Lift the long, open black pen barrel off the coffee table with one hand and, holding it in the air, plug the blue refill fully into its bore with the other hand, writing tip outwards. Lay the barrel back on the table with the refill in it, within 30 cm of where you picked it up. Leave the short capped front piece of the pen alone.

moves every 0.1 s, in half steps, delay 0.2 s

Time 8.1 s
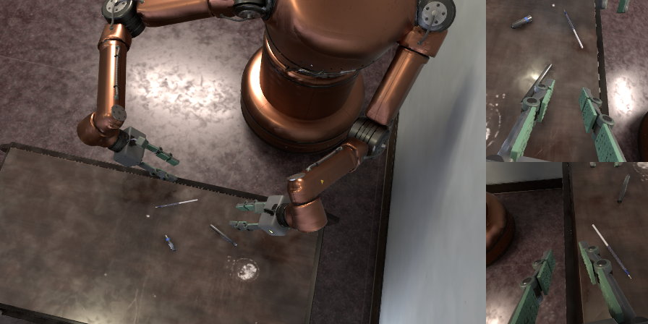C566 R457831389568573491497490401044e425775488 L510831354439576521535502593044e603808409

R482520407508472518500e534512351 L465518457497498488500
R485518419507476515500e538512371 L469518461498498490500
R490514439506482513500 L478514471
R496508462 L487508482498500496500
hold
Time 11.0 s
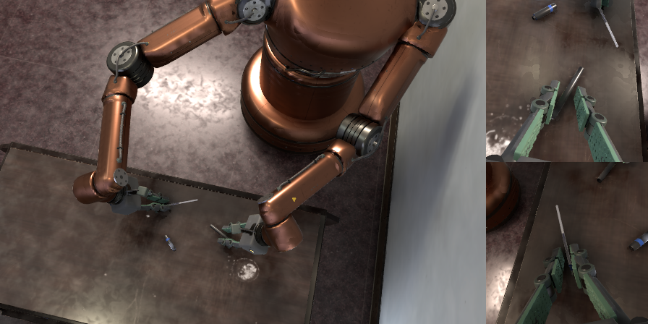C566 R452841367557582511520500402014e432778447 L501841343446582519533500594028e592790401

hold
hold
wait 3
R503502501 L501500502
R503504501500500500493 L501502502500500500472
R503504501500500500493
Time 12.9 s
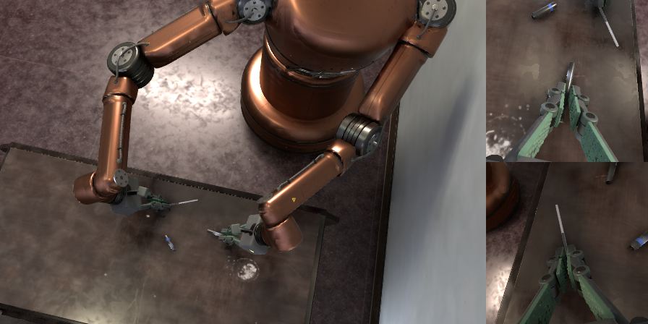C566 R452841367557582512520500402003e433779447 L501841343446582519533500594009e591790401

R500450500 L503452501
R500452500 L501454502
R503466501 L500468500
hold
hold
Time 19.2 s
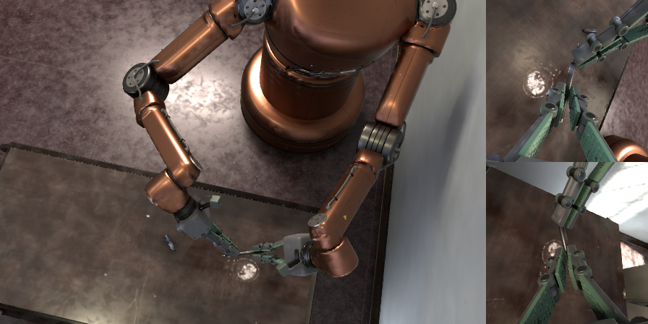C566 R504816327562568462513443419009e442789438 L523816325439577520487466593009e602782391

hold
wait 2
R499496503
R495490504 L502500499
R489482509 L502508495496500500500
R481474515 L502516490491500500500
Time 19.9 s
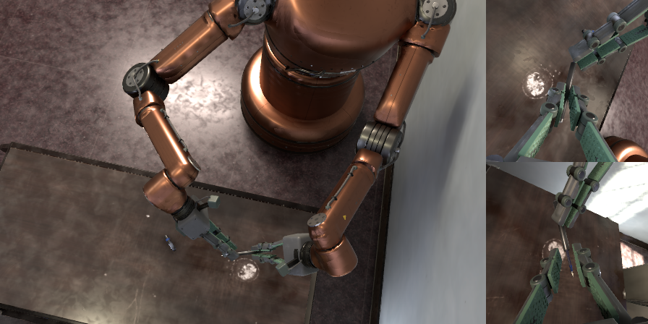C566 R503816327563568462513443419022e442789438 L523816325439577520487466593009e601782392

R470466520 L503532483486500498500
R462460522500500500528 L505542476479500496500
R456456524 L506554469473500494500
R454454525 L506560464470500496500
R452454526 L505564463470500496500
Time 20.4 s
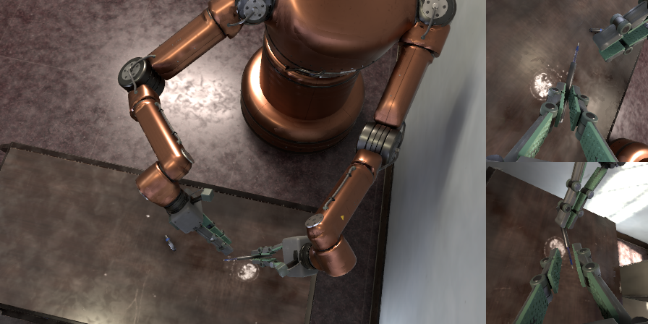C566 R498810330563568461512442419023e439786441 L524821322440579514487473595009e602784392

R453454523 L506562464470500496500
R455460522 L505556472474500496500e515532513
R463464519 L504546479479500496500
R473472514 L504538485
R482482508 L501528493
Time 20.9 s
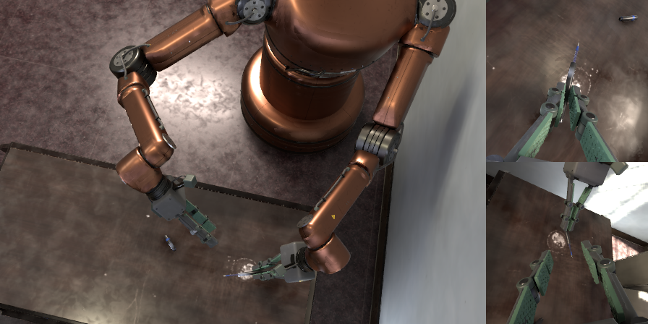C566 R488801335563568461512443419050e434780446 L525834315443582497487494599009e604791395

R491492504 L501518497
L500512500
R499496503
hold
hold
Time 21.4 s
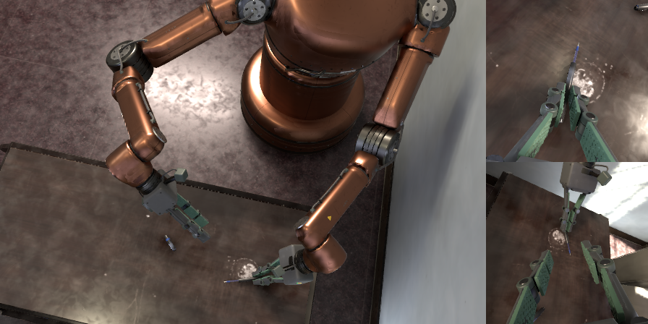C566 R484797337563568462513443419050e432778448 L525841313443582493487500599009e604793396

hold
L501498502498500501514
hold
hold
hold
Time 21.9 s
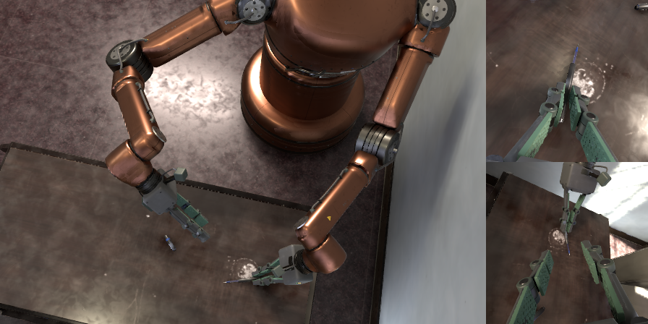C566 R484797337563568462513443419050e432778448 L525841313443582492487500599013e604793396

hold
L500494500
L502484499500500500536
L504464500
L507444501
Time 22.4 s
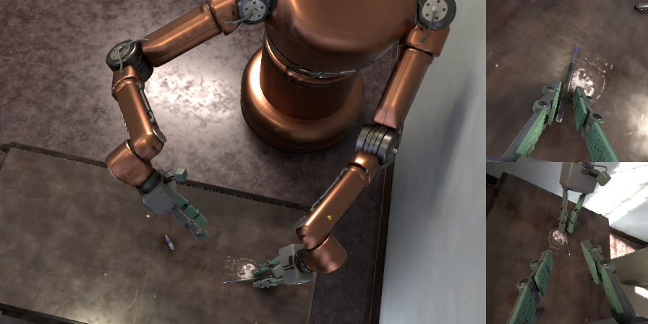C566 R484797337563568462513443419050e432778448 L525841313443582492487501599023e605793397

L512422503
L517404503
L521398504
L520402504
L515422504
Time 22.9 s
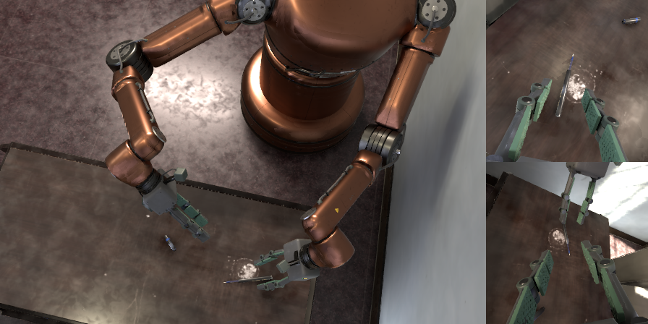C566 R484797337563568462513443419050e432778448 L527826313443582492487501599058e606792395

L510444502
L507470501
hold
hold
hold
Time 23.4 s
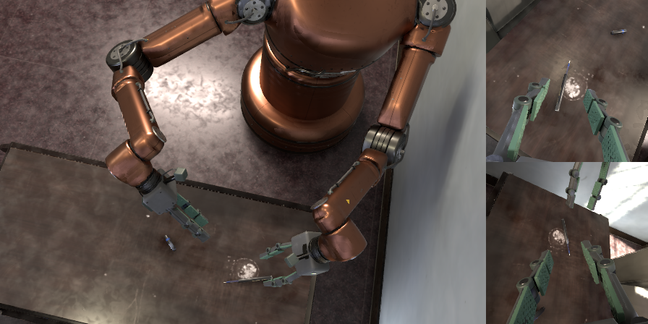C566 R484797337563568462513443419050e432778448 L530813314443582492487501599059e607789393

hold
hold
hold
hold
hold
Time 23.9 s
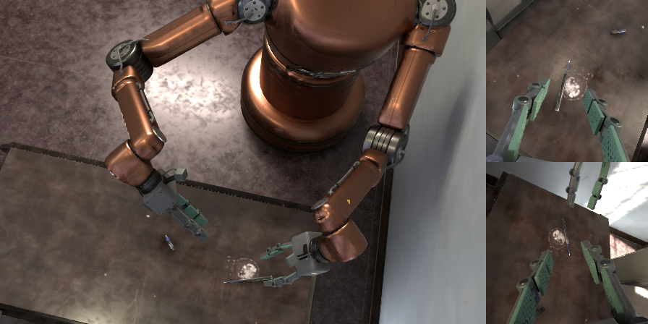C566 R484797337563568462513443419050e432778448 L530813314443582492487501599059e607789393

hold
hold
hold
hold
hold
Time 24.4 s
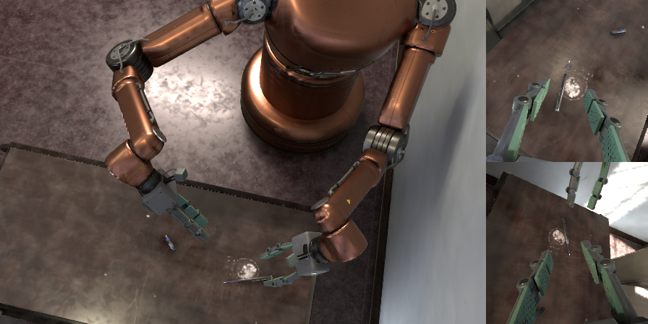C566 R484797337563568462513443419050e432778448 L530813314443582492487501599059e607789393

done
